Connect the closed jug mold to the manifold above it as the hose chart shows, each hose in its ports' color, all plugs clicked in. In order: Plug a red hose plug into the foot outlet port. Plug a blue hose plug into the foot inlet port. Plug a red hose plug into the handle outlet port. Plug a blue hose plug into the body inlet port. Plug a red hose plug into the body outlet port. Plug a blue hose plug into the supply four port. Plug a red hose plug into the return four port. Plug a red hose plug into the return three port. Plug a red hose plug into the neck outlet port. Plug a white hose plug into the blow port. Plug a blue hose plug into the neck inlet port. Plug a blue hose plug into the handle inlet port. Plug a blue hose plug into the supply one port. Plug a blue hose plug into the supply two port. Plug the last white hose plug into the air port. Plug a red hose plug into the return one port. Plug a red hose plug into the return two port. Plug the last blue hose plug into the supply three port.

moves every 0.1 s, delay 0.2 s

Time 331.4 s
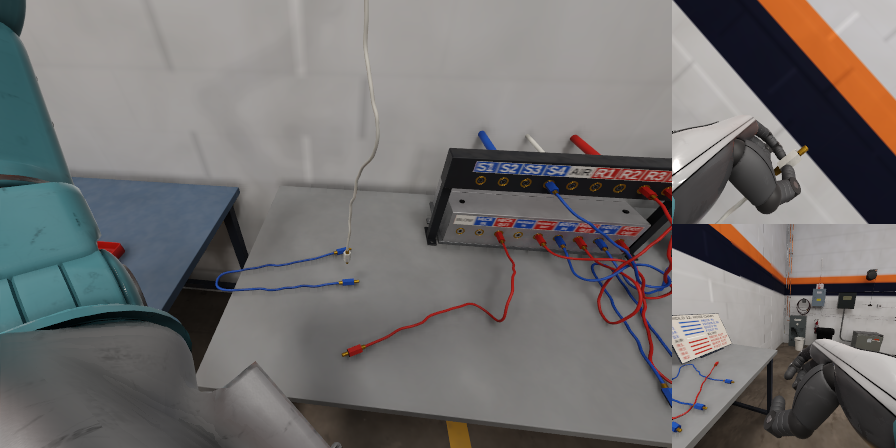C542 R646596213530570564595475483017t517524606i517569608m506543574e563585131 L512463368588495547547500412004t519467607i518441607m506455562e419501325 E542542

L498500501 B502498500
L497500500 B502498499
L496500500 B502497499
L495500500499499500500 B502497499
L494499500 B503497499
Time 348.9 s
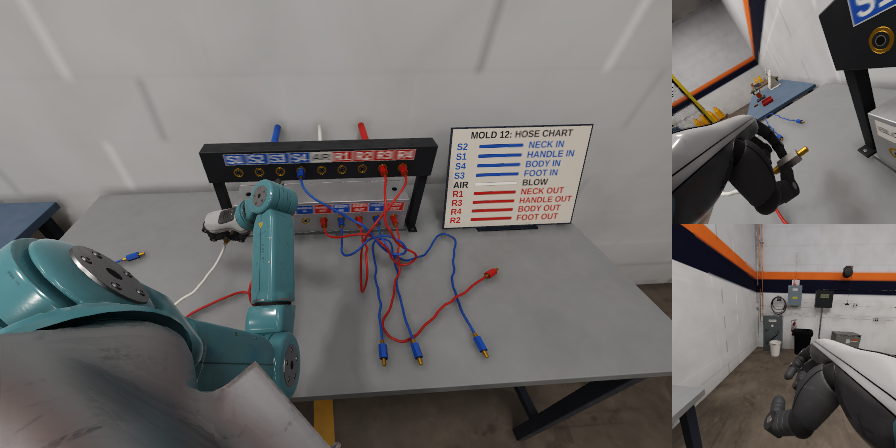C542 R646596213530570564595475483017t517524606i517569608m506543574e563585131 L437626374478595522598521505004t517467606i520440608m506455562e473611295 E542542

L500532529500501500500t504477486i505522484
L498527528
L498521523
L498515518t503477485
L499508512
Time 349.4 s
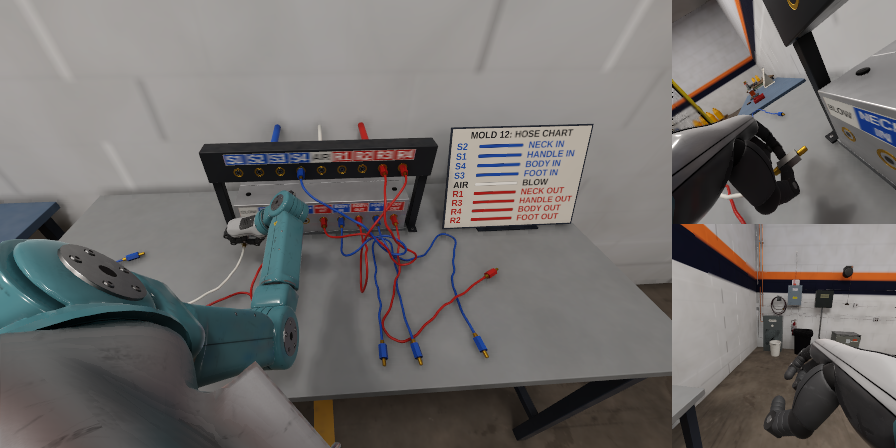C542 R646596213530570564595475483017t517524606i517569608m506543574e563585131 L438642388478595521598521505004t517467607i518441608m506455562e471607305 E542542

L500504507
L500501503t503478486i505520485
Lt502482489i504517488m500499499
Lt502486492i503514491m500499498
Lt501490495i502511494
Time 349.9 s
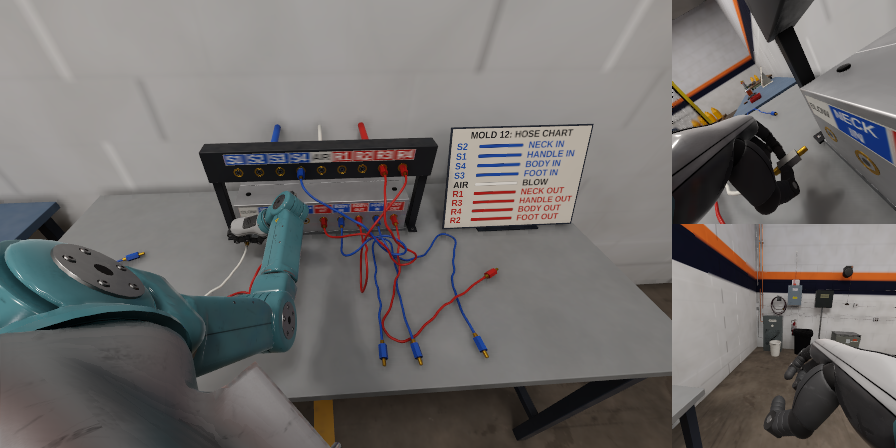C542 R646596213530570564595475483017t517524606i517569608m506543574e563585131 L438644392479595522598521505004t517467606i518441608m506455562e471605309 E542542

L500500500m501500500
Lm500500501
hold
L500500501
L500500504499500500500
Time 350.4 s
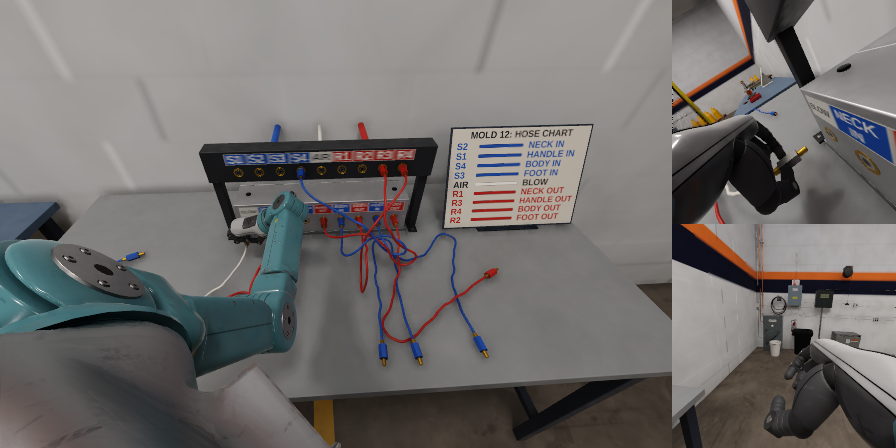C542 R646596213530570564595475483017t517524606i517569608m506543574e563585131 L438644392479595522598521505004t517467607i518441608m506454562e471605309 E542542

L500499509497500500500
L499499515495500500500
L499499518495501500500
L500500515496501499500i502511493m500501501
L500499511497501499500
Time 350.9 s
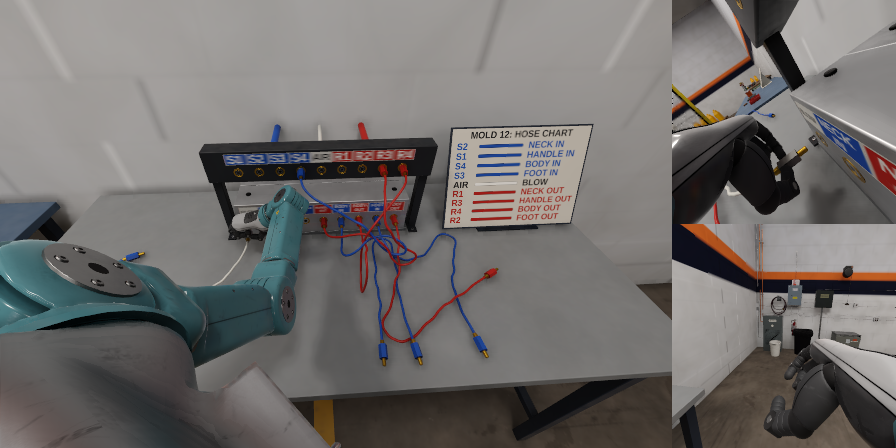C542 R646596213530570564595475483017t517524606i517569608m506543574e563585131 L438644397479596516598521503004t517467607i518441608m506454562e470600316 E542542

L500499506
L499500503
hold
hold
hold
